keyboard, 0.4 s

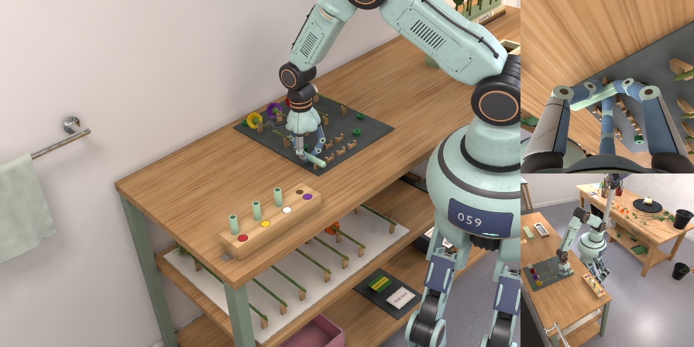R 34 973 1414, 3 100 -4, 34 2 94, 17, tips 0 -17 146, 14 8 146, -14 8 146. Base. Camera 1001, -6 59 81, 100 10 0

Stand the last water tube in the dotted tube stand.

> a1 r19 s1 j1 x17 thumb 0 2 -1 index -2 0 -1 middle 2 -1 -2
